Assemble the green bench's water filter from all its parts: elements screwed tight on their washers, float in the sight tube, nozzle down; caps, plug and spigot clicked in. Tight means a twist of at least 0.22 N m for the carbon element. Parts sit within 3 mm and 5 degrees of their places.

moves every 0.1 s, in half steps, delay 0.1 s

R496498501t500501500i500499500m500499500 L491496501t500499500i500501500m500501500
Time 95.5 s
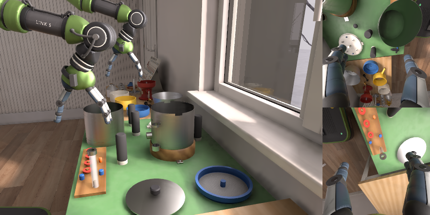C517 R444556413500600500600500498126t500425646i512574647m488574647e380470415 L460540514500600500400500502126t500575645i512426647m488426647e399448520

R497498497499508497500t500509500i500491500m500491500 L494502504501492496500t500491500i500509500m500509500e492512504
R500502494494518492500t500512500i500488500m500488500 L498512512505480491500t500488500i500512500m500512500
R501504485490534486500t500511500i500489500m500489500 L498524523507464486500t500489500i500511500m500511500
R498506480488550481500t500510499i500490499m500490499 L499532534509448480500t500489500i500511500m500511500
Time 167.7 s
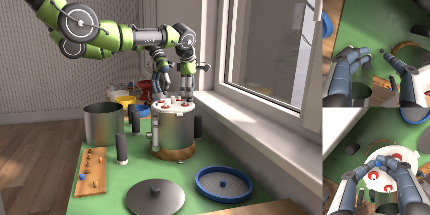C517 R528558474503600492460494408003t500491645i512509646m488513646e443492422 L501562522500600500560500420033t500525646i512475646m488475647e407510511

R497502497t500497500i500503500m500502500
R497480497t500497500i500504500m500503500
R494448498500498500500t500492500i500509500m500508500
R484412497500492500500t500491500i500511499m500509499
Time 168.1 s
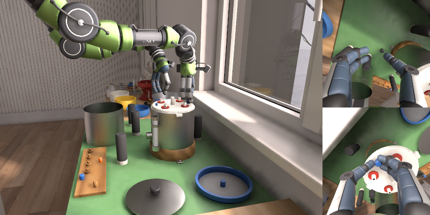C517 R528559474503600492460494408009t500488645i512512647m488516647e443492422 L501562522500600500560500420033t500525646i512475646m488475647e407510511

R467394491501484503500i500507500m500506499
R445402481501476503500m500501500
R424426469501470503500m500498500
R403472457501464503500
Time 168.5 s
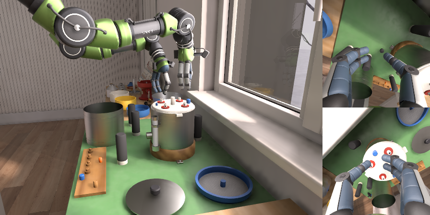C517 R525544473504600493467494406026t500479645i512521646m488523646e440495420 L501562522500600500560499420033t500525646i512475646m488475647e407510511

R389508448501462504500
R380536443501460504500
R377548440501460504500
R375554439501460504500
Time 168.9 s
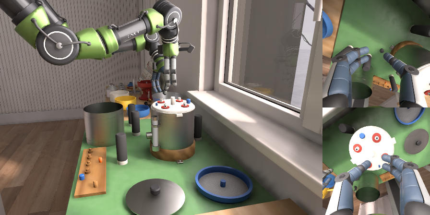C517 R509542466504600494486495401025t500479645i512521647m488521646e429507414 L501562522500600500560500420033t500525646i512475646m488475647e407510511

R374554441501460504500
R374554441502462505500
R374554441502462505500
R375556439502462505500
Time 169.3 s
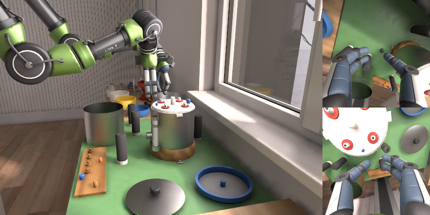C517 R489550457504600495508495400025t500479645i512521647m488521646e413517405 L501562521500600500560500420033t500525646i512475646m488475647e407510511

R377556440501460504500
R382560438501458504500
R387564435501456504500
R392570433501460504500
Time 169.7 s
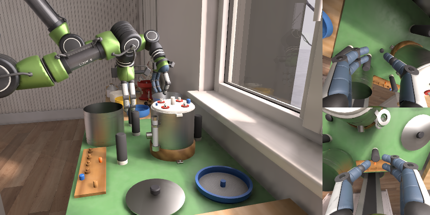C517 R468561446503600497532496405025t500479645i512521647m488521646e393524395 L501562521500600500560500420033t500525646i512475646m488475647e407510511

R399574431501464504500
R406580429501468503500
R412586425501468503500
R417592422501468503500
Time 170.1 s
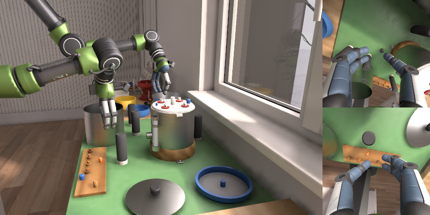C517 R452573434502600499551498414025t500479645i512521647m488521646e378525388 L501562521500600500560500420033t500525646i512475646m488475647e407510511

R421594424501468503500
R428592428501468503500
R438586436501470503500
R456576455501476503500
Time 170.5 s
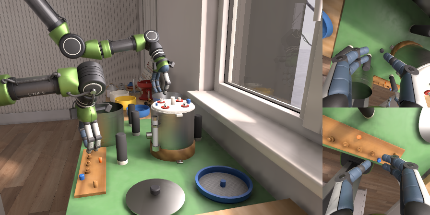C517 R441586424501600500564499423025t500479645i512521647m488521646e369524386 L501562521500600500560500420033t500525646i512475646m488475647e407510512

R473564474499484502500
R489542490
hold
hold
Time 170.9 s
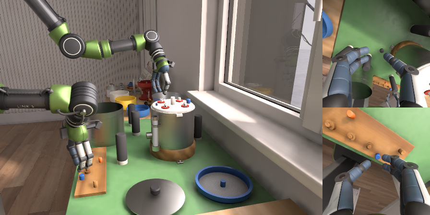C517 R435597418500600500572500431025t500479645i512521647m488521646e366524386 L501562521500600500560500420033t500525646i512475646m488475647e407510512

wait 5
R500500500
hold
hold
hold
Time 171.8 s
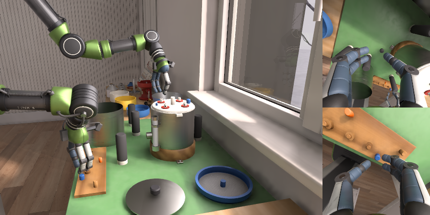C517 R436598418500600500572500431025t500479645i512521647m488521646e366524386 L501562521500600500560500420033t500525646i512475646m488475647e407510512

R498514499500498500500t500504500i500495500m500496500
R497530501
R497540501i500495500m500496500
R500540500t500504500i500495500m500496500
R498528499t500504500i500495500m500496500
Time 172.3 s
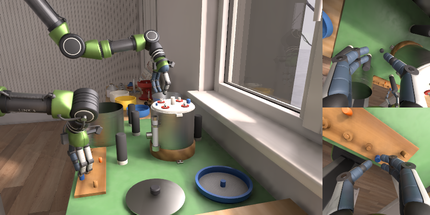C517 R436602418500600500573500431018t500482645i512517647m488517646e367524386 L501562521500600500560500420033t500525646i512475646m488475647e407510512

R498514499501500498500t500504500i500495500m500496500
Rt500504500i500495500m500496500
R498500499t500504500i500495500m500496500
Rt500499500i500499500m500501500
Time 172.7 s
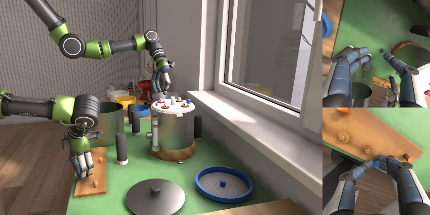C517 R436605418500600500573500431009t500486645i512512647m488513646e368524386 L501562521500600500560500420033t500525646i512475646m488475647e407510512

Rt500503498i500497498m500498499
Rt500507497i500494497m500495498
Rt500509496m500493497
Rt500506498i500495498m500495498
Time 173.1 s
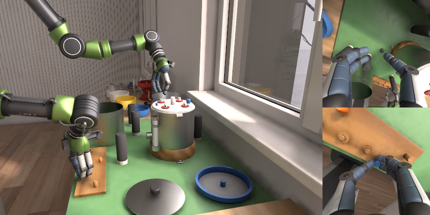C517 R436605418500600500573500431006t500488644i512510646m488512646e368524386 L501562521500600500560500420033t500525646i512475646m488475647e407510512

R497496501
R500478506
R502454518t500506498m500495498
R510428537
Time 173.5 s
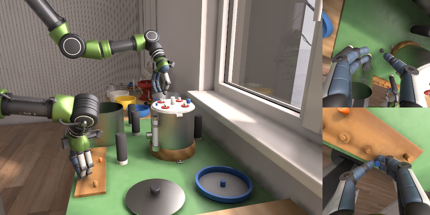C517 R436604418500600500573500431006t500488644i512510646m488512646e368524386 L501562521500600500560500420033t500525646i512475646m488475647e407510512

R516412557500502500500i500494498
R522400571m500494498
R524396576t500507497
R534398580502502501500t500508496i500493497m500493497
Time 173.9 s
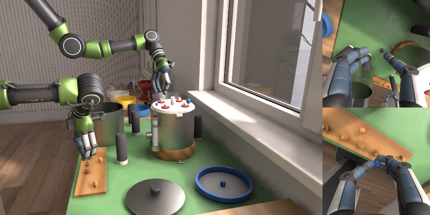C517 R438590427500600500572499431005t500488645i512509646m488512646e370524385 L501562521500600500560500420033t500525646i512475646m488475647e407510512

R547404578502504501500
R565414574t500508497
R584424570500504500500
R596434563500504500500
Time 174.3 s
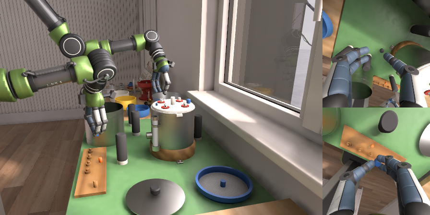C517 R446575440500600500571500430005t500489644i512509646m488512646e379525389 L501562521500600500560500420033t500525646i512475646m488475647e407510512

R604440560500506500500
R607442558503506499500
R609444559503506499500
R609444557
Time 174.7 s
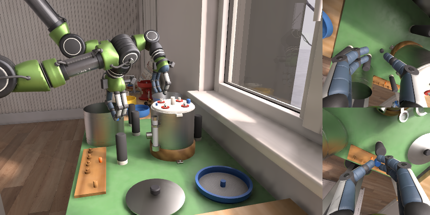C517 R463566450500600500569500428005t500489644i512509646m488512646e396523397 L501562521500600500560500420033t500525646i512475646m488475647e407510511

R609444557500504500500
R609444557
R609444557
R604450555500502500500
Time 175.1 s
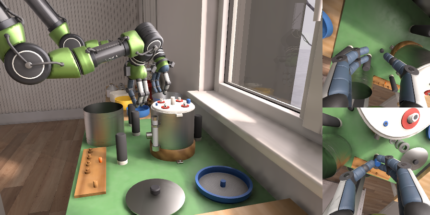C517 R481557459500600500567500426005t500489644i512509646m488512646e414516407 L501562521500600500560500420033t500525646i512475646m488475647e407510511

R591460549
R565486533
R535512516501502498500
R513520505
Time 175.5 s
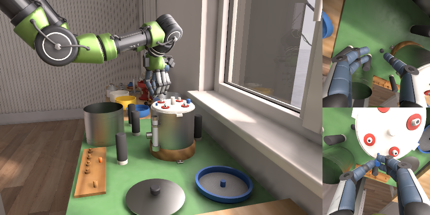C517 R495552467499600500567500426005t500489644i512509646m488512646e430506415 L501562522500600500560500420033t500525646i512475646m488475647e407510511

hold
R498504499
hold
hold
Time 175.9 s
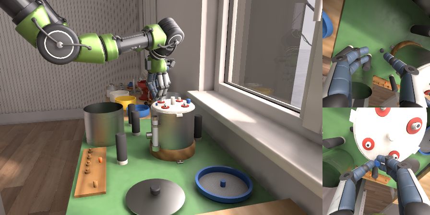C517 R496554468500600500566500425005t500489644i512509646m488512646e431505415 L501562521500600500560500420033t500525646i512475646m488475647e407510511

hold
R497506497498500499500
R498514495497500497500
R496520494
R497520497
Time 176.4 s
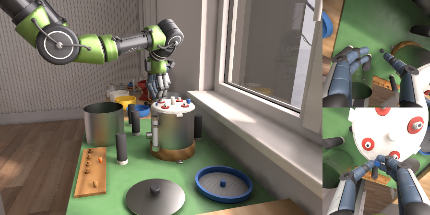C517 R496556467501600499566499425005t500489644i512509646m488512646e431505415 L501562522500600500560500420033t500525646i512475646m488475647e407510511

hold
hold
hold
hold
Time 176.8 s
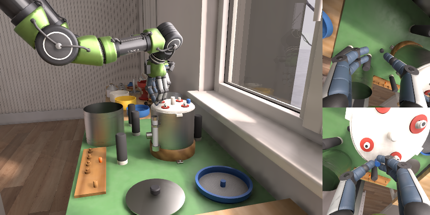C517 R496558467501600499566498425005t500489644i512509646m488512646e430506415 L501562521500600500560500420033t500525646i512475646m488475647e407510511

R499504497501500503500t500510496i500491497m500491497
R499510497502500505500t500516492i500486494m500486494
R499516497t500517491m500485493
R498518499i500486493
R497518497t500516492
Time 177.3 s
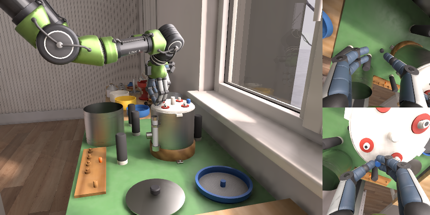C517 R496559467499600500566500425003t500490643i512508646m488511645e431505415 L501562521500600500560500420033t500525646i512475646m488475647e407510511

R497514497m500485494
R497506497
R498498499
R498492499
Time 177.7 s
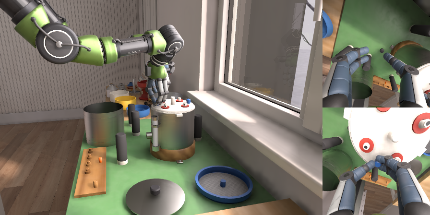C517 R496560467499600500566500425002t500490643i512508645m488511645e431505415 L501562521500600500560500420033t500525646i512475646m488475647e407510511

R496488499
R496488499
R496488499
hold
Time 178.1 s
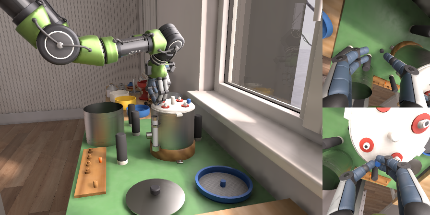C517 R496559467499600499566500425003t500490643i512508645m488511645e431505415 L501562522500600500560500420033t500525646i512475646m488475647e407510511

hold
hold
hold
R499482497
R499470497
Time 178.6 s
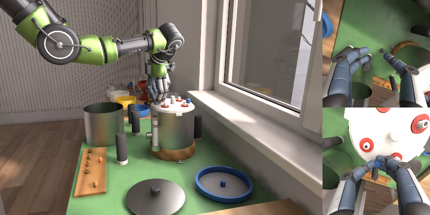C517 R496558467499600499566500425003t500490643i512508645m488511645e431505415 L501562522500600500560500420033t500525646i512475646m488475647e407510511

R499468497
hold
hold
hold
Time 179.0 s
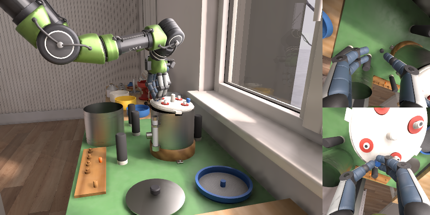C517 R496555467499600499566500425003t500490643i512508646m488511645e431505415 L501562522500600500560500420033t500525646i512475646m488475647e407510511

hold
R500506500
R500512500
R502516501
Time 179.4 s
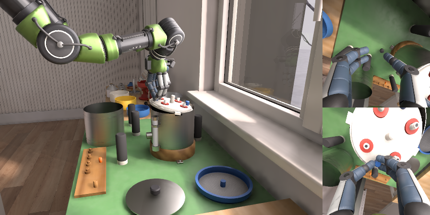C517 R496554467499600499566500425003t500490643i512508646m488511645e431505415 L501562521500600500560500420033t500525646i512475646m488475647e407510511

R502518501
R502516501
R503514499
R501518498
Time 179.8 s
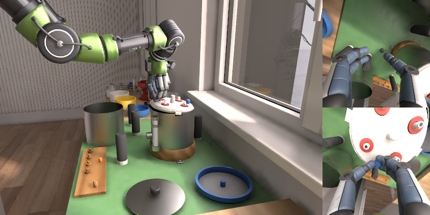C517 R496556467499600499566500425003t500490643i512507645m488511645e431504415 L501562521500600500560500420033t500525646i512475646m488475647e407510511

R501518498
R501522498t500516493i500489495m500484493
R499522497
R496510499
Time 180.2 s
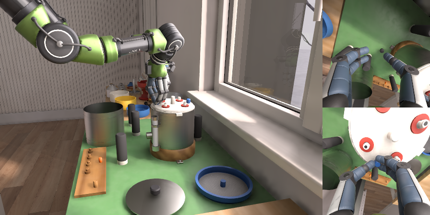C517 R496560467499600499566500425003t500489644i512507645m488510645e431505415 L501562522500600500560500420033t500525646i512475646m488475647e407510511

hold
hold
hold
hold
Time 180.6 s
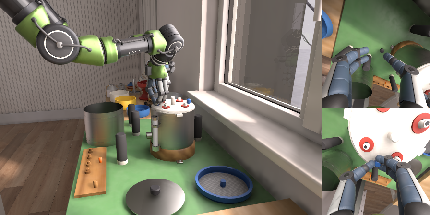C517 R496560467499600500566500425002t500489644i512507645m488510645e431505415 L501562521500600500560500420033t500525646i512475646m488475647e407510511

Rt500513495i500492497m500488495
Rt500504498i500497499m500496498
Rt500499500i500501500m500501500
Rt500498500i500502500m500502500
Rt500497500i500503500m500503500
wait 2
Rt500500499i500502500
Rt500501500i500503500m500501500
hold
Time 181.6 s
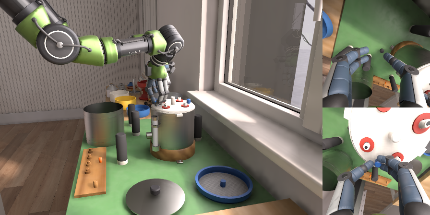C517 R496560467499600499566500425010t500486644i512511645m488515645e431505415 L501562522500600500560500420033t500525646i512475646m488475647e407510511

R499494497
R499472497i500502501
R493452495
R465454484500496500500
R432478470501494498500t500498500i500503500
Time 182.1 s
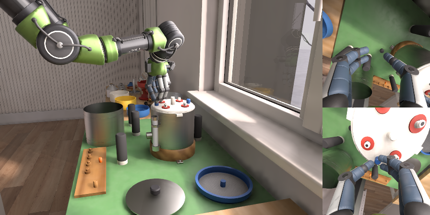C517 R495555467499600500567500425011t500486644i512513645m488515645e430506415 L501562522500600500560500420033t500525646i512475646m488475647e407510511

R401510457503494499500t500497501i500503501m500501501
R382534448503496497500t500497501i500503501
R376546444503496497500t500497501i500502501
R374552443503494497500
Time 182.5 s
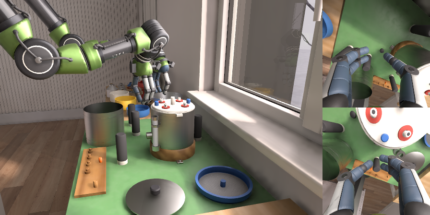C517 R481557461500600501569500427015t500484645i512515646m488516646e419513409 L501562522500600500560500420033t500525646i512475646m488475647e407510511

R374552443501492498500i500501500
R373554445500490500500
R377558446497488503500
R382568448496486505500
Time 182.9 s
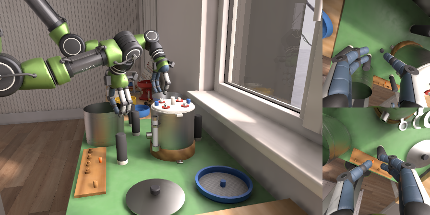C517 R459567450502600501572500431017t500482645i512516646m488517646e395523397 L501562521500600500560500420033t500525646i512475646m488475647e407510511

R403588457496486505500
R425608467497488503500
R454620480
R476620490500494500500
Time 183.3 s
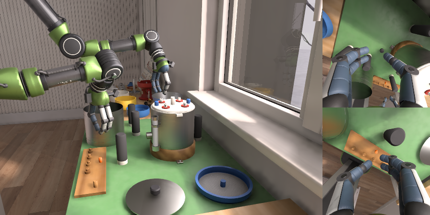C517 R446580445500600500577500436017t500482645i512516646m488517646e385525392 L501562521500600500560500420033t500525646i512475646m488475647e407510511

R491600495
R497576497
R498544499
R498522499
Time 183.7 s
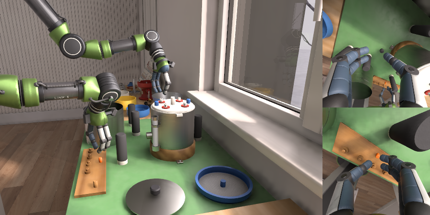C517 R444597444499600500578500437017t500482645i512516646m488517646e384525391 L501562521500600500560500420033t500525646i512475646m488475647e407510511

hold
hold
hold
R498514499500498500500t500503500i500497500m500496500 L493520489500492500500t500501500i500499501
R499530497t500504500i500496500m500495500 L489544477500482500500
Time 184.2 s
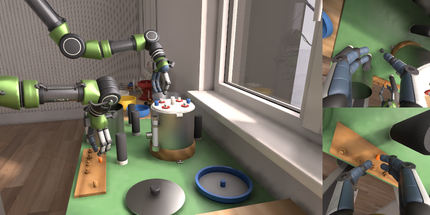C517 R444598444500600500578500437017t500482645i512516646m488517646e384525392 L501562521500600500560500420033t500525646i512475646m488475647e407510511

R497540497t500504500i500496500m500495500 L482576460500470500500i500499500
R497540497501498498500t500504500i500496500m500495500 L480596448500460500500
R497528497t500504500i500496500m500495500 L476612441500454500500
R498514499t500504500i500496500m500495500 L473620438500452500500
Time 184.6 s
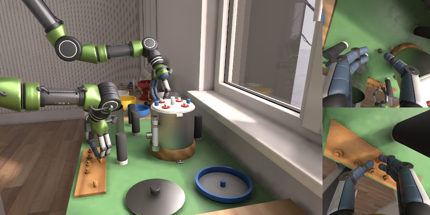C517 R444604444500600500579500438007t500487645i512512646m488511647e385525392 L499574515500600499572500431034t500526646i512474647m488475647e401514507

Rt500504500i500495500m500495500 L475618438501452498500
Rt500501500i500499500m500499500 L476610443501456498500
Rt500503498i500497498m500498498 L480590453501464498500
L485566465501474498500
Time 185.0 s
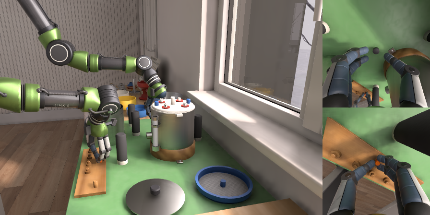C517 R444605444500600500579500439002t500489646i512510647m488507647e385524392 L496591507499600499586500450035t500526646i512474646m488475647e397516503

Rt500505499i500496499m500496499 L490538480501484498500
Rt500504499i500496499m500497500 L493518489
L497504497
hold
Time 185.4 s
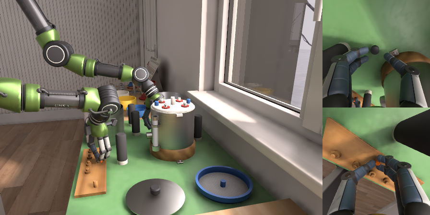C517 R444605444500600500579500439001t500490645i512510647m488506647e385524392 L494600502500600500592500461035t500526646i512474646m488475647e396517501

hold
R498496499
R499476497500502500500
R499450496
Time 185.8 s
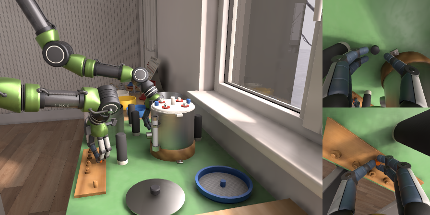C517 R444605444500600500579500438000t500490645i512510647m488506647e385524392 L494600502500600500592500461035t500526646i512474646m488475647e396517501

R502418494500506500500
R505396493500508500500
R517382493500510500500
R534380495500512500500
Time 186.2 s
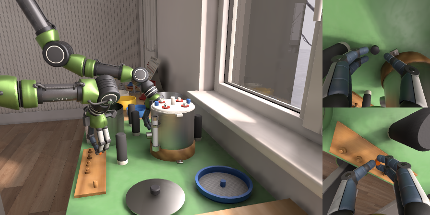C517 R445594443500600500577500436000t500490645i512510647m488506647e383525391 L494600502500600500592500461035t500526646i512474646m488475647e396517501

R561392500499516502500
R585408506499520502500
R604424511499520502500
R614434514500520500500
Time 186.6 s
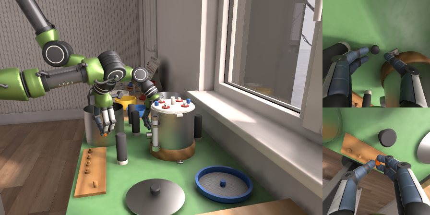C517 R452577443500600500572500430000t500490645i512510647m488506647e387524393 L494600502500600500592500461035t500526646i512474646m488475647e396517501

R617440516498518499500
R619442516498518499500
R617442516500518500500
R617444516501518498500
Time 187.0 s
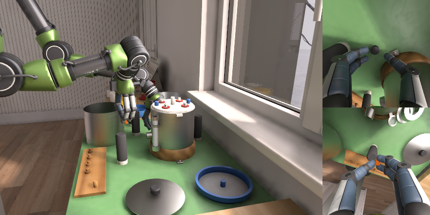C517 R471567446499600500564500423000t500490645i512510647m488506647e403521399 L494600503500600500592500461035t500526646i512474646m488475647e396517501

R611450516501518498500
R601460514501518498500
R571486510500514500500
R539510505500510500500
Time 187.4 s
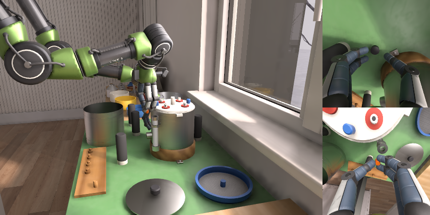C517 R490559448499600500556500417000t500490645i512510647m488506647e419515404 L494600502500600500592500460035t500526646i512474646m488475647e395517501

R513520500
hold
hold
R498500499501500498500
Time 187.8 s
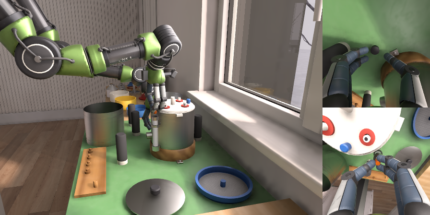C517 R495561449499600500552500415000t500490645i512510647m488506647e423512405 L494600502500600500592500460035t500526646i512474646m488475647e395517501

hold
hold
R498504499494500500500
R496510499489500500500
R496516499489500500500
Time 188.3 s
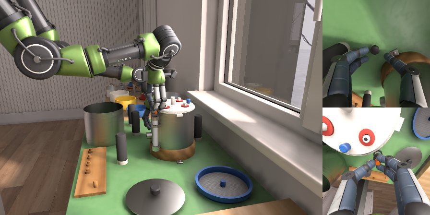C517 R495561449499600499552499415000t500490645i512510647m488506647e423512405 L494600502500600500592500461035t500526646i512474646m488475647e395517501

R496516499491500501500
R498512499
hold
hold
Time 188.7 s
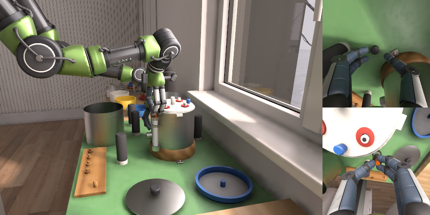C517 R495564449499600494552495415000t500490645i512510647m488506647e424512406 L494600503500600500592500461035t500526646i512474646m488475647e395517501

hold
Rm500497499 L498514499t500495500i500504500m500505500
Rt500501499i500498499m500500499 L496530499t500494500i500505500
Rt500497500i500502500m500504500 L496542499t500494500m500506500
